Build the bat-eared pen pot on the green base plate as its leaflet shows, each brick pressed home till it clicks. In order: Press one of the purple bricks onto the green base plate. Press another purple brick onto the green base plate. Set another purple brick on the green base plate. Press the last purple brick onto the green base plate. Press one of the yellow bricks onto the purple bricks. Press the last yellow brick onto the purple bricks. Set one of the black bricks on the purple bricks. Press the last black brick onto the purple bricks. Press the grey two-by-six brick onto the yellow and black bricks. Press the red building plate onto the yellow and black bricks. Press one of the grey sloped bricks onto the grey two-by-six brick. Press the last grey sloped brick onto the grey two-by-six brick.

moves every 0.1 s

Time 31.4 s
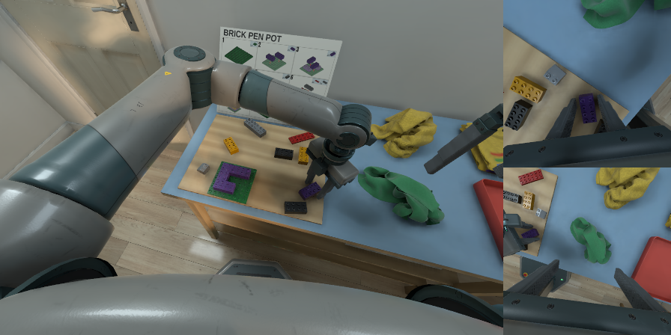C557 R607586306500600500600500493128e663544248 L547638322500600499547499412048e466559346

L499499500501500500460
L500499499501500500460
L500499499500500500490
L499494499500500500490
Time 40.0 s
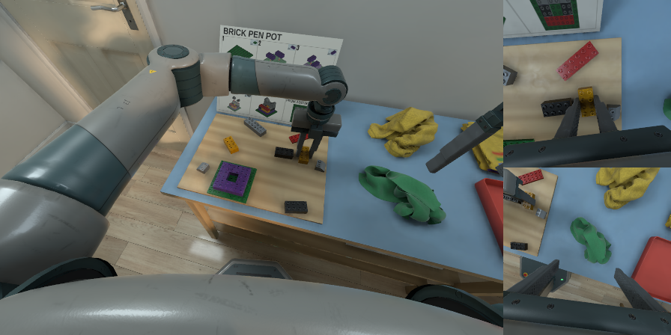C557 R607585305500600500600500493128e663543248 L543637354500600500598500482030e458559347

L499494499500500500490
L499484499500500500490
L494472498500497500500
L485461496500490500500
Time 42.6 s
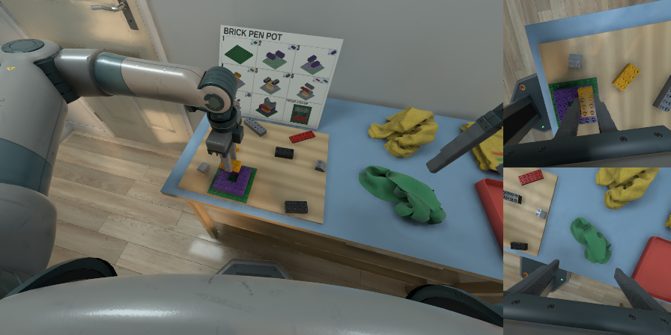C557 R607585306500600500600500493128e664543248 L481629338500600500528500596030e396554341

L499509499
L499512499
L499516499
L499519499
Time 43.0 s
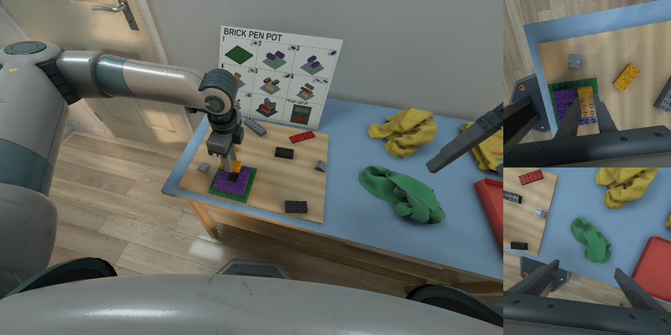C556 R607585306500600500600500493128e664543249 L481630339500600500528500596030e396555342

hold
hold
L499511499
L499505499
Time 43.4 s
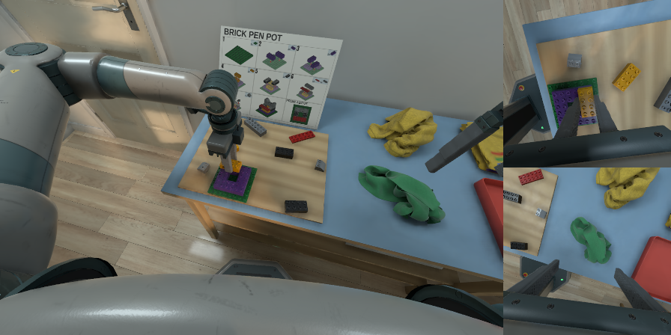C556 R607585306500600500600500493128e664543249 L481630340500600500528500596030e396555342

L499503499500499500500
hold
hold
hold
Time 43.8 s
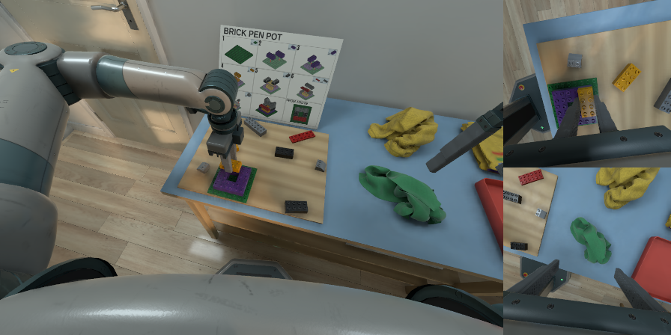C557 R607584306500600500600500493128e664543248 L481630339500600500527500596030e396555341

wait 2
L499502499
L499500499
L499500499500501500500
L500501499
L499501499
hold
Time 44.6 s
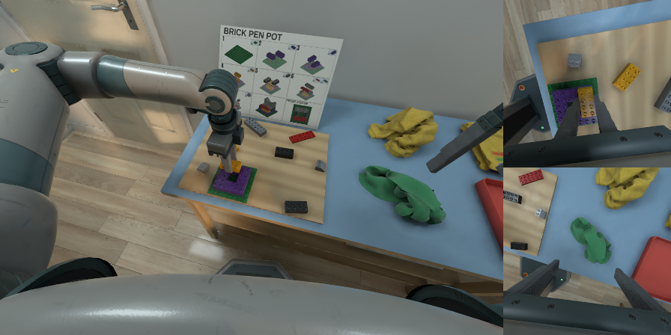C557 R607584306500600500600500493128e664543248 L481630339500600500528500596030e396555341

L498501499
L498501498
L499501498
L499501497
L500501498
L501500498
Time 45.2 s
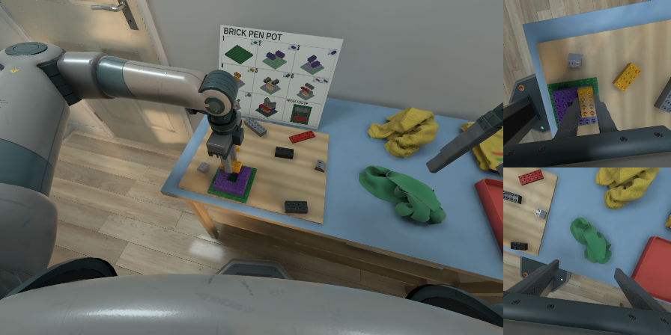C557 R607585306500600500600500493128e664543248 L481630338500600501528500596030e396555341

L501500499
L501500500
L500500501
L499500501
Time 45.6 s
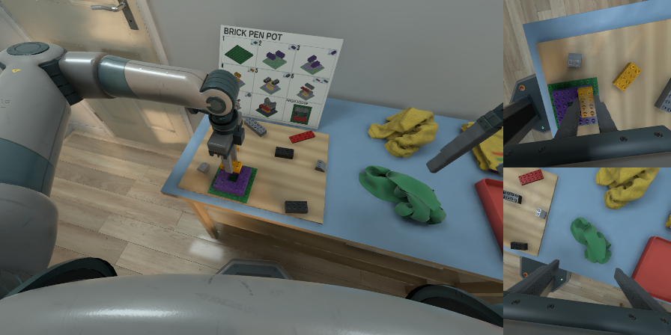C557 R607584306500600500600500493128e664543248 L481630339500600500528500596030e397555342

L499501500
L498502499
L498507499
L498511499
L498515499
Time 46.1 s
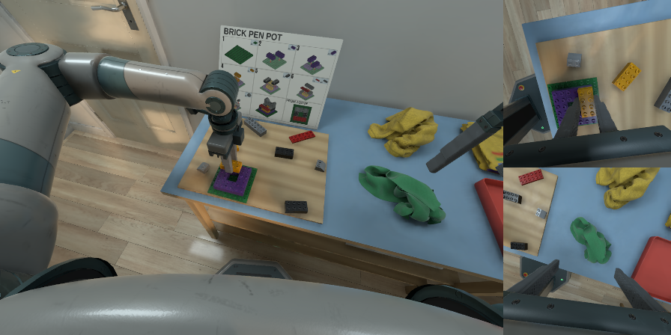C557 R607585306500600500600500493128e664543248 L481631339500600501528499596030e396556342

L498517499
L498515499
L498514499
L498509499
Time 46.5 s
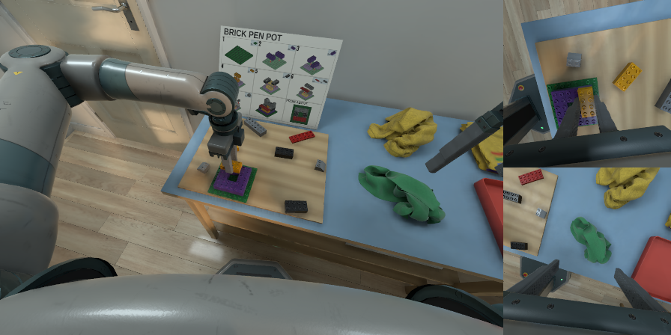C556 R607585306500600500600500493128e664543249 L481631339500600500528500596030e396556342

L498503499
L498501499
hold
hold
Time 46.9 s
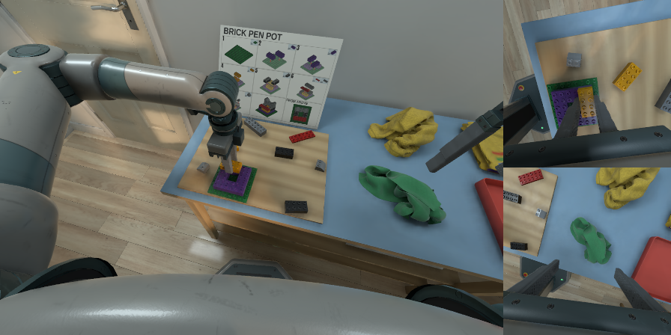C557 R607584306500600500600500493128e663543248 L481631339500600500528500596030e396556341

hold
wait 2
L498501499500500500518
hold
hold
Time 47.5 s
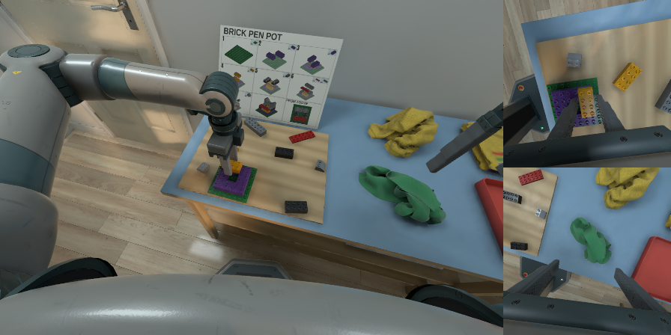C557 R607584306500600500600500493128e664543248 L481631339500600500528500596048e396556341

hold
L499495499
L499486499
L499473503500503500500
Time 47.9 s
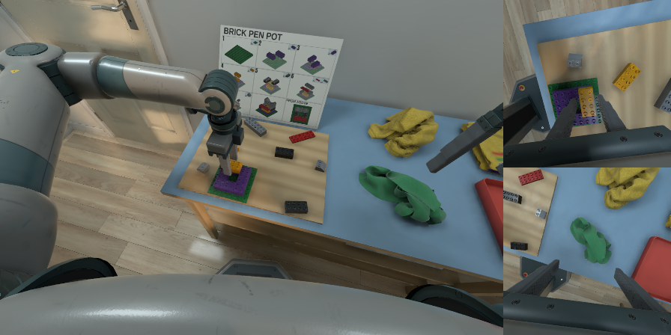C557 R607584306500600500600500493128e664543248 L481629338500600500528500596048e396555341

Re500501502 L499460509500508500500e499472500
L498460521500518500500
L497470536500531500500
L495487549500541500500
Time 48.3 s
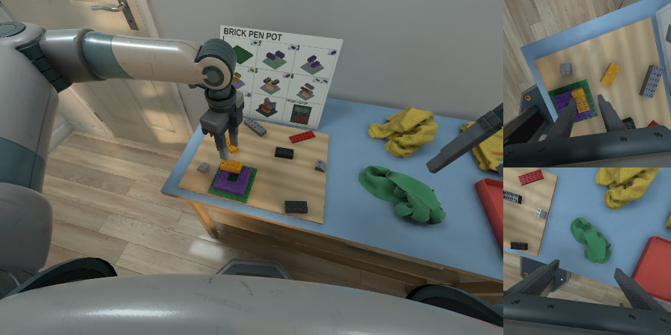C557 R607585306500600500600500493128e664544248 L480619344500600500544500590048e396547341

L495502556500547500500
L495517553500544500500
L496529543501537500500
L497535530501526499500
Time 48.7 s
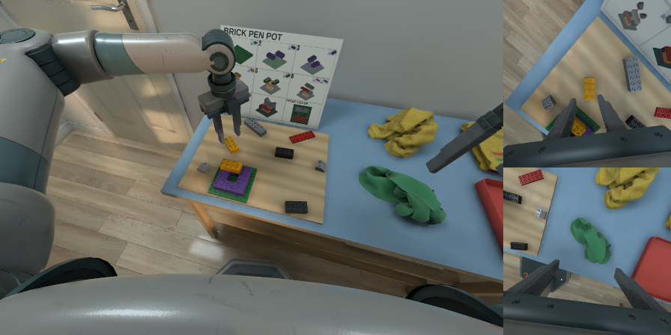C557 R607585306500600500600500493128e664544248 L479623363500600499583501556048e397550342

L497533517501516499500e504518501
L498524507e501511500
hold
L499505500
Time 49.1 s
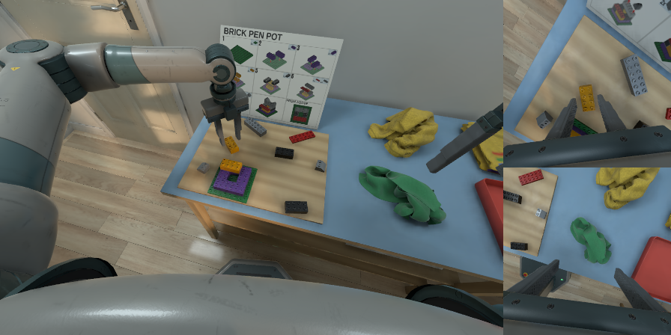C557 R607585305500600500600500493128e664544248 L479631366500600499588500547048e397554342

L500501499501500500500
hold
hold
L499506499
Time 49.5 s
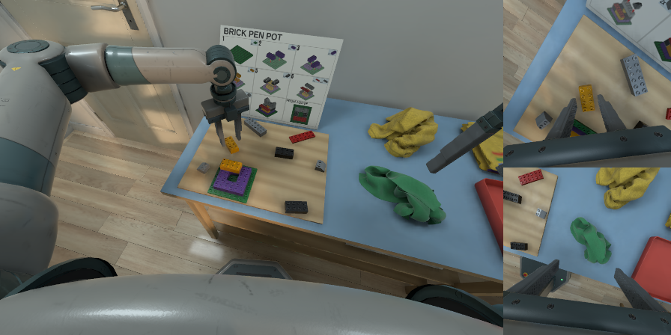C557 R607585305500600500600500493128e664544248 L479631366500600500588500547048e398554342

L499512499
L499516499
L499515499
hold
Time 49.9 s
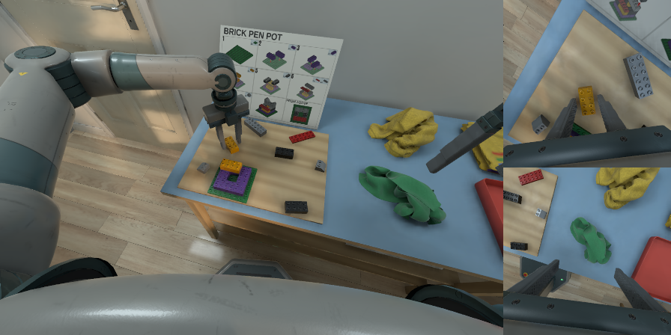C557 R607585305500600500600500493128e664544248 L479636366500600500588500547048e398557342

L499504499
hold
hold
hold
L499500500500500500460
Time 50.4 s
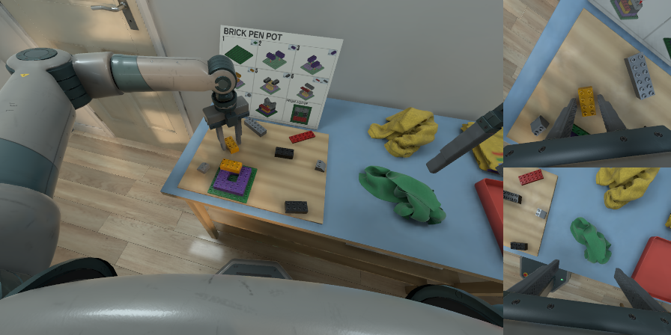C557 R607585305500600500600500493128e664544248 L479637366500600500588500547048e398558342

L499499500500500500460
L499499499500500500460
hold
L500495499
L499486500
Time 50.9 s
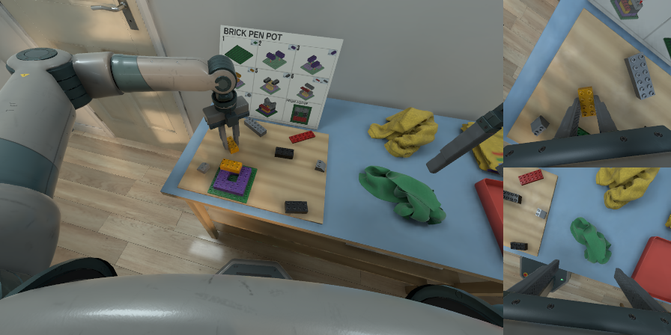C557 R607585305500600500600500493128e664544248 L479637366500600500588500547030e398558342

L500473496500498500500
L500459490500495500500
L502454477500488500500
L504457460500480500500
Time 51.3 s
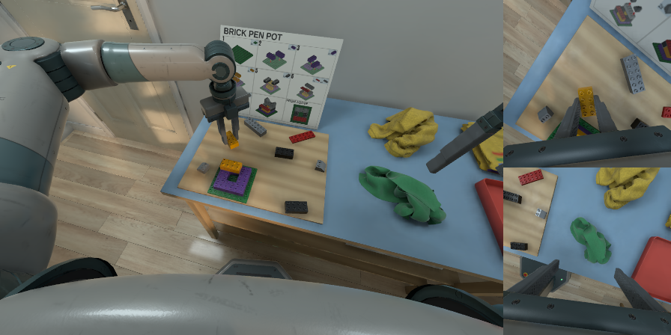C557 R607585305500600500600500493128e664544248 L479626363500600501586499552030e397552341

L505468444500472500500e498481499
Re500499501 L507479434499467500500e501486500
L507490429499465500500
L507497428499464500500
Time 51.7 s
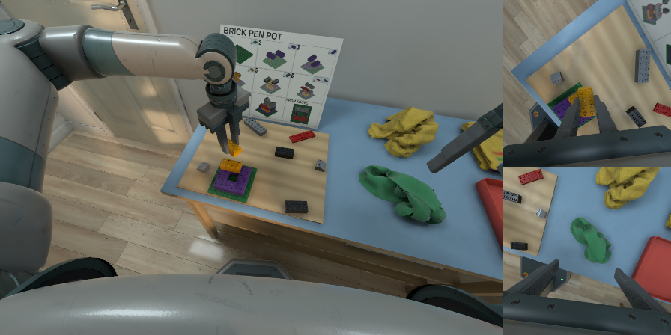C557 R607584306500600500600500493128e664543248 L482617344500600501564499577030e397546341

L507505432499466500500
L506513440498470500500
L504519455498478500500
L502521471499486500500
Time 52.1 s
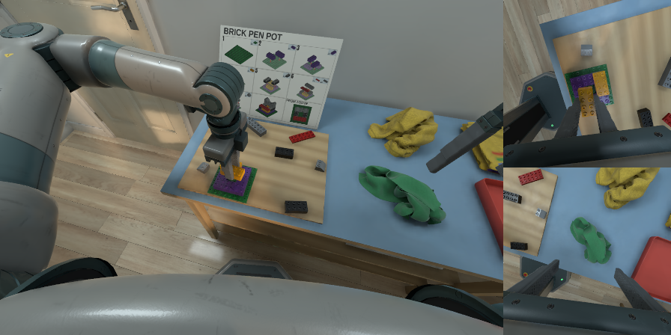C557 R607585306500600500600500493128e664543248 L484621325500600501534499594030e401549344

L501517485
L500510493
hold
L499501498
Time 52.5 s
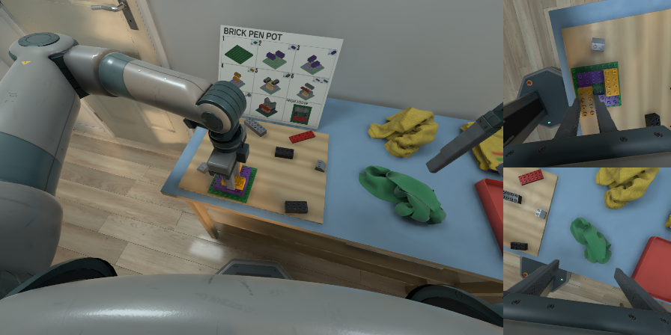C557 R607585306500600500600500493128e664543248 L484625321500600501528500596030e403553344

hold
hold
L499503499
L499506499
L499509499
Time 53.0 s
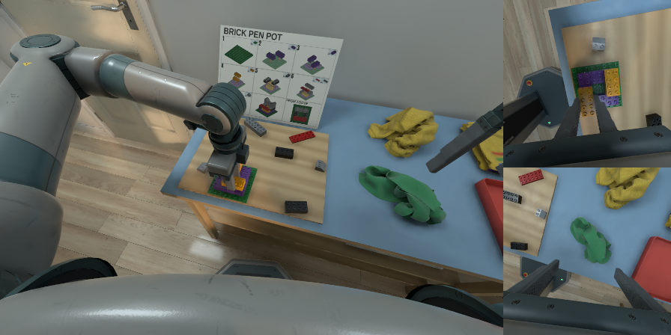C557 R607585306500600500600500493128e664543248 L484626321500600500528500596030e403553344

L499510499
L499509499
L499509499
L499510499
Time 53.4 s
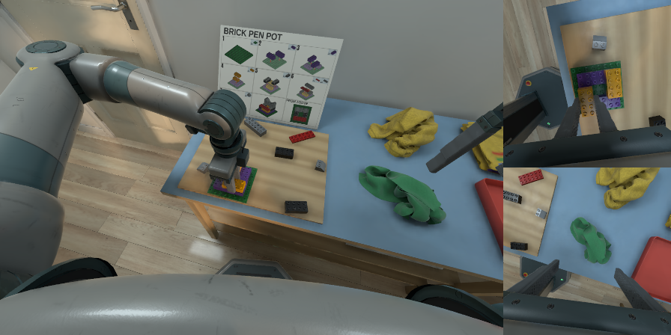C557 R607585306500600500600500493128e664543248 L484629321500600500528500596030e403556344

L499513499
L499515499
L499517499
L499515499
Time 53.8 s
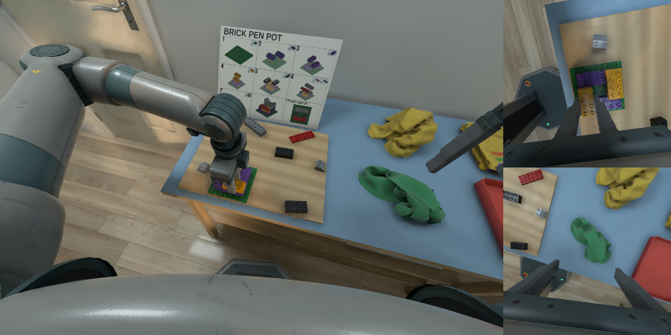C556 R607585306500600500600500493128e664543249 L484631322500600501528499596030e403557344

hold
L499509499
L499502499
L499501499
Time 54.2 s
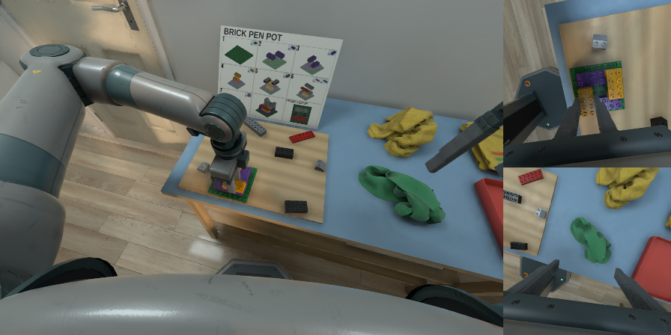C556 R607585306500600500600500493128e664543249 L484631322500600501528499596030e403557344

hold
hold
hold
hold
L499501499499499500518
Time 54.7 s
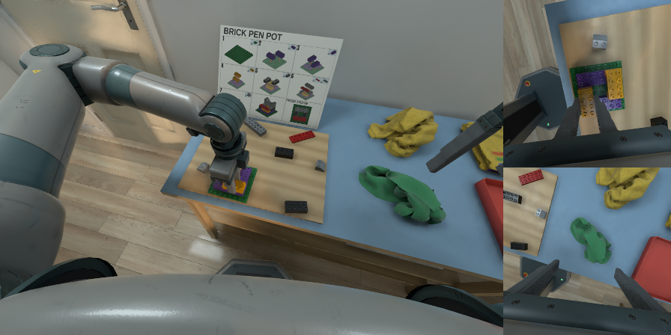C557 R607584306500600500600500493128e664543248 L484631321500600501528499596030e403557344

hold
hold
hold
L499497499
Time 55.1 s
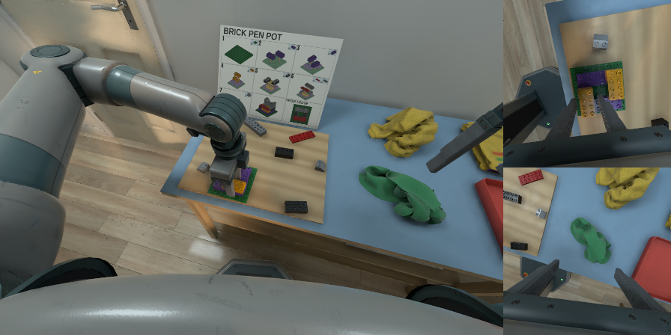C557 R607584306500600500600500493128e664543248 L484631321500600500527500596048e403557344

L499489499
L502480499e503484502
L513473495500498500500e514478507
L527473489500496500500
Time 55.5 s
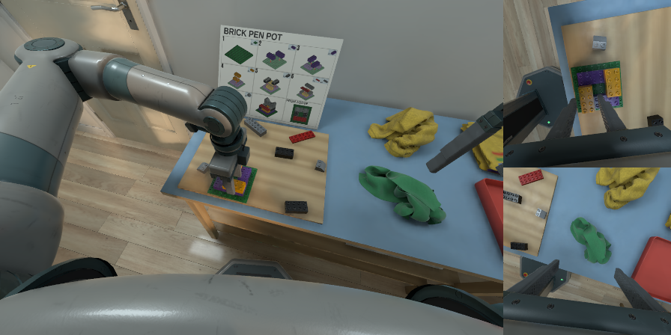C557 R607584306500600500600500493128e664543248 L485626321500600500527500596048e404553344

L545482483500492500500
L560494478500489500500
L568506474500488500500
L571512473500488499500
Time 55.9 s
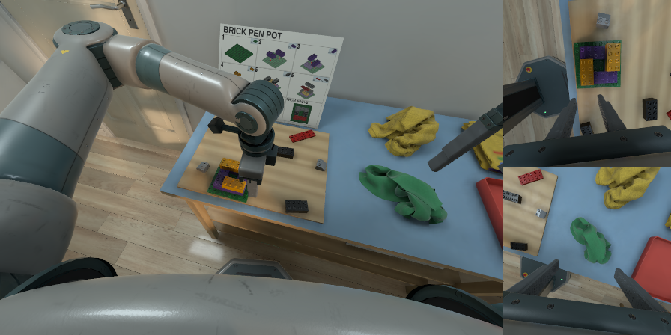C557 R607583306500600500600500493128e664543248 L499621316499600500518500598048e426550349

L566515474500488499500
L558517478500490499500
L542518483500492499500
L527517489
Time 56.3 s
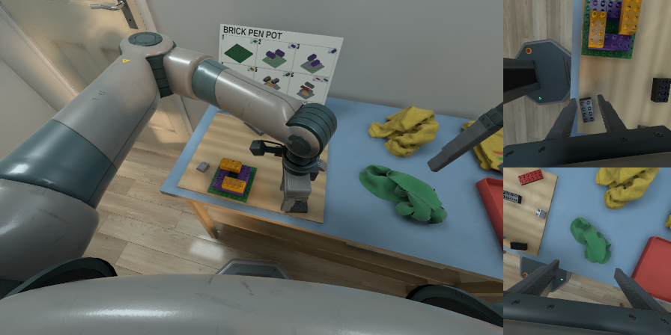C557 R607584306500600500600500493128e663543249 L522627307499600500505500600048e449555349

L514511494501497499500
hold
hold
L500500499
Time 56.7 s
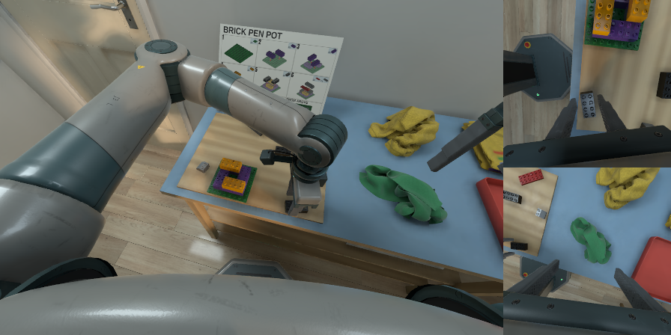C557 R607583306500600500600500493128e663543249 L526630306500600500502500600048e453557348

hold
L499500499
hold
Re501496498 L499501499
L499506500
L499511500
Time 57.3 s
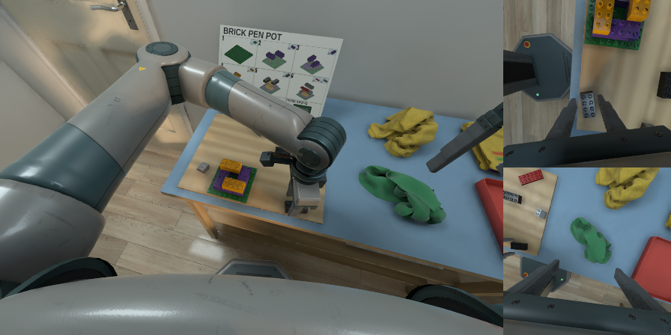C557 R607585306500600500600500493128e663543248 L526632306500600500502500600048e453559348

L499515499
L499514499
L499509499
hold
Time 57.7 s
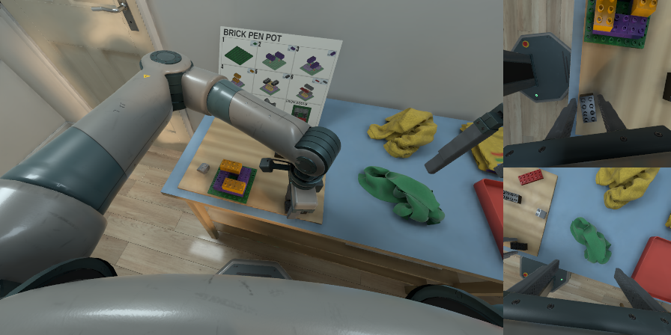C557 R607586306500600500600500493128e663544248 L526637306500600500502500600048e453562348

L499501499
hold
hold
hold
L499499499499500500460
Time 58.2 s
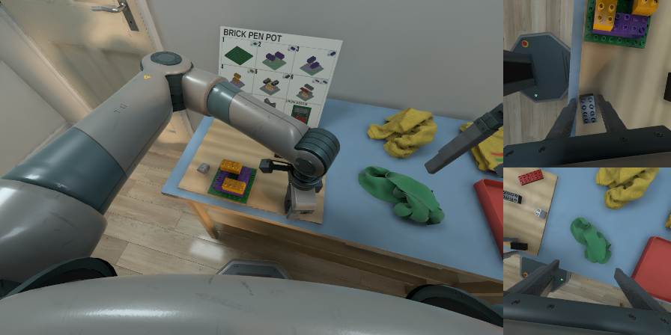C557 R607585306500600500600500493128e663544248 L526638306500600500502500600048e453563348

L499499499499500500460
L499499499500500500460
L499499499500500499490
L499493499500500499490
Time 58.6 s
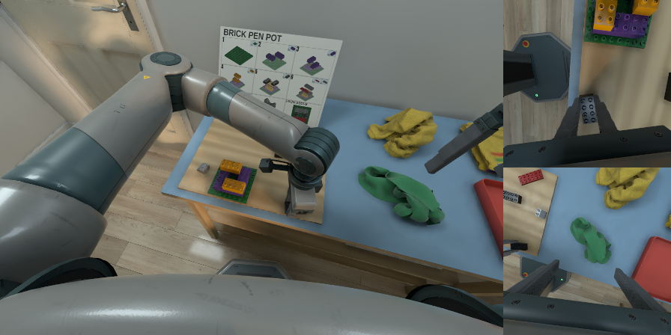C557 R607585306500600500600500493128e663544248 L526638306500600500502500600030e452563348

L499483500500500500490
L495470502500495500500
L488458507500487500500
L476455513500475500500
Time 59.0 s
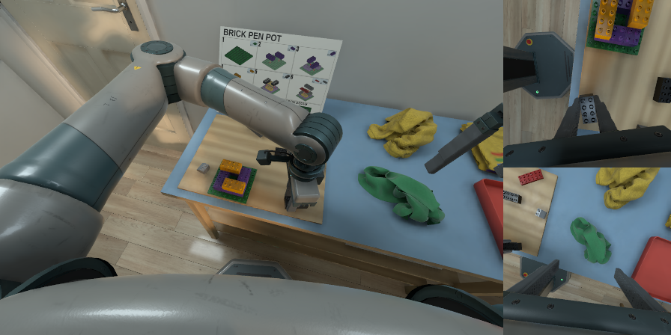C557 R607586306500600500600500493128e663544248 L524628307500600500494500600030e450558349

L463460521500463500500
L454470526500454500500
L449478529500448501500
L448485530500445501500
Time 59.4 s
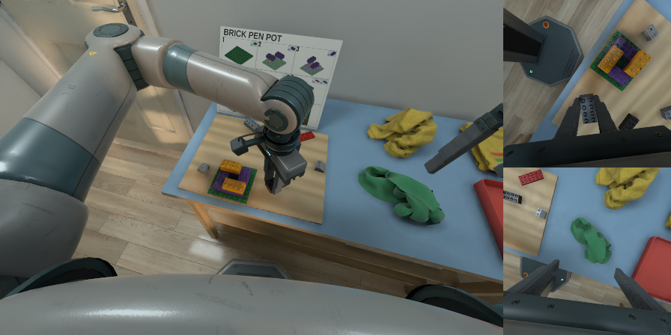C557 R607585306500600500600500493128e663544248 L512619315501600500453500588030e434551350

L447488530500444501500
L450496529500447500500
L456507525500454500500
L466518519500465500500
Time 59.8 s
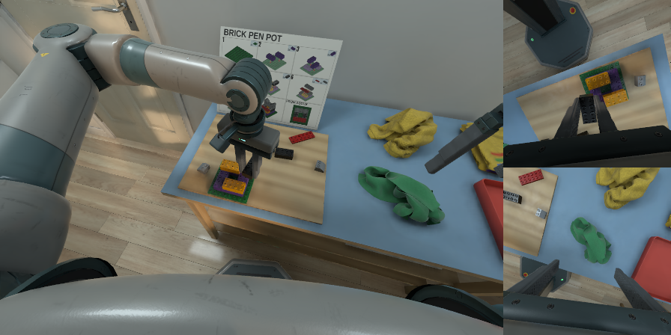C557 R607585306500600500600500493128e664544248 L494618325500600500409501541030e414550347

L479523511500479501500
L490521505500489501500
L496513501
hold
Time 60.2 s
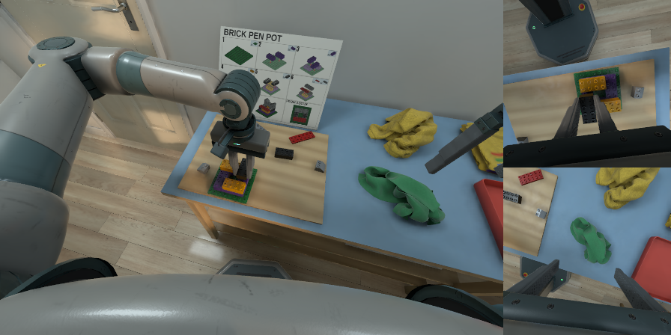C557 R607585306500600500600500493128e664544248 L491624327500600500404500528030e408555345

hold
hold
hold
L499504499
L499508499e498503500
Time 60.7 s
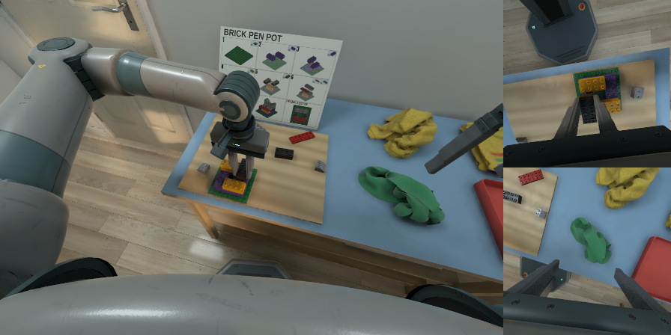C557 R607585306500600500600500493128e664544248 L491625327500600500404500528030e408555345

L499510499
L499510499501500499500
L498509499
L497509498
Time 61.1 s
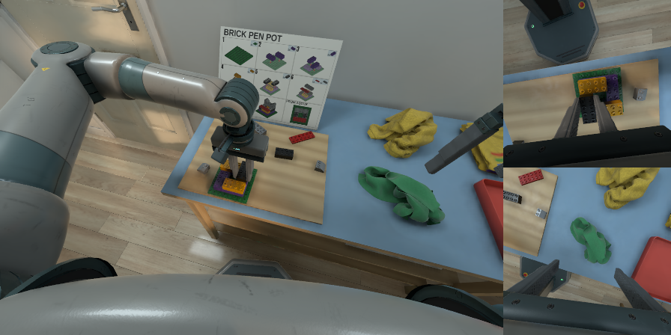C557 R607585306500600500600500493128e664544248 L490628327500600500404500528030e408557345

L498508499
L498508499
L499510499
L499514499
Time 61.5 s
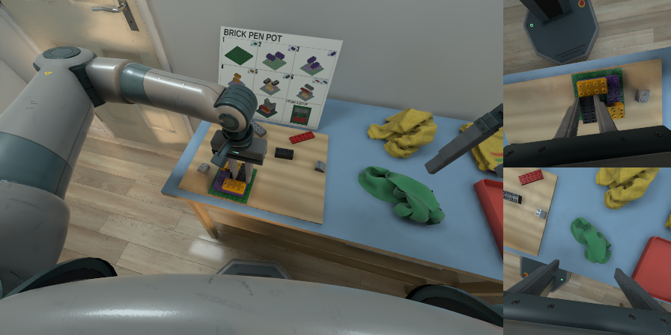C557 R607585306500600500600500493128e664544248 L490631327500600500404500528030e407559345

L499517499
L499520499
hold
L499517499
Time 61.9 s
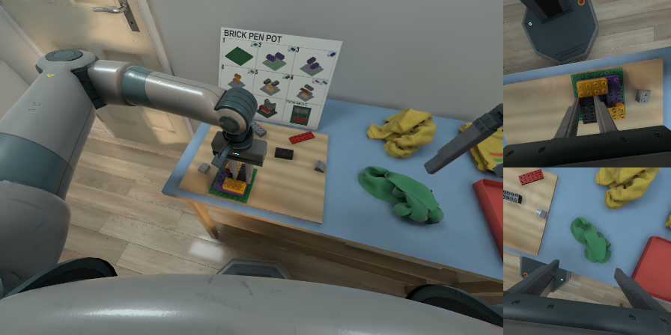C556 R607586306500600500600500493128e664544249 L490632328500600501404500528031e407560346

L499509499
L499501499
L499500499
hold
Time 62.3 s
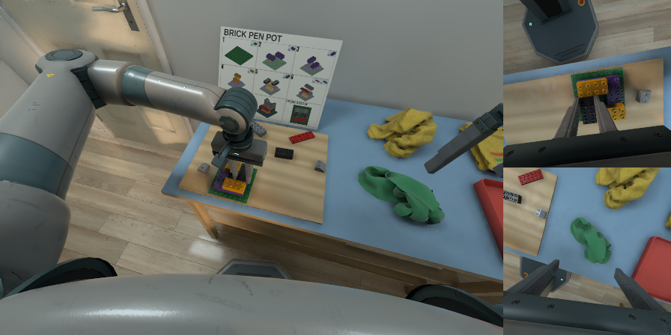C557 R607586306500600500600500493128e664544248 L490632328500600501404500528030e407560345

hold
hold
hold
hold
L499500499499500500518
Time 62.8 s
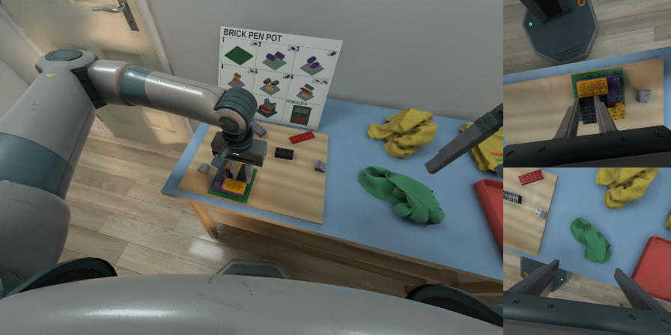C557 R607585306500600500600500493128e664544248 L490632327500600501404500528030e407560345

hold
hold
hold
L500494499
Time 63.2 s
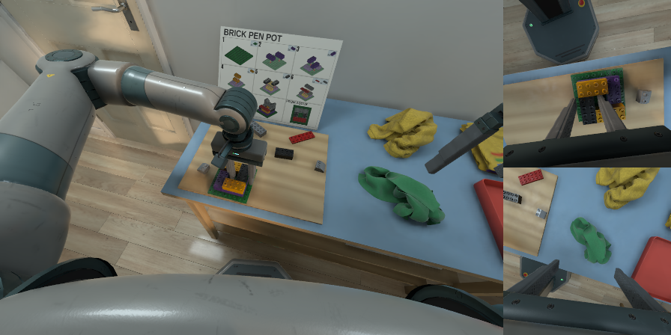C557 R607585306500600500600500493128e664544248 L490632327500600500404500528048e407560345

L500485499
L502472502500504500500
L507462507500510500500
L515462514500521500500
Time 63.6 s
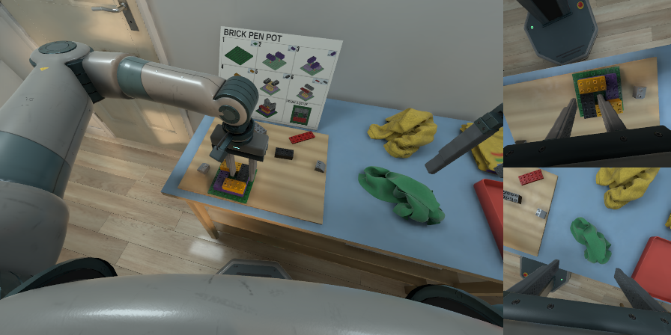C557 R607585306500600500600500493128e664544248 L491627328500600500405500530048e408555345

L524471523500533500500
L531484529500543500500
L535495533500549500500
L537502535500551500500e535498507
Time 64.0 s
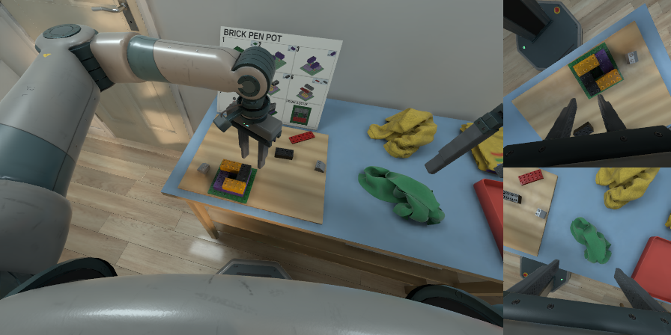C557 R607585306500600500600500493128e664544248 L500618337500600499426500568048e416550348

L537506536501552500500
L537510536501552499500
L537513536501552499500
L534518533501548499500
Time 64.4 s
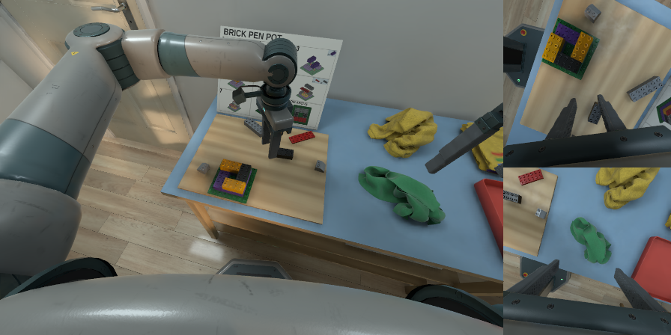C557 R607585306500600500600500493128e663544248 L512621348500600499476501597048e427551349

L530524529501542499500
L522527522501532499500
L514526514501520499500
L506520507502510499500
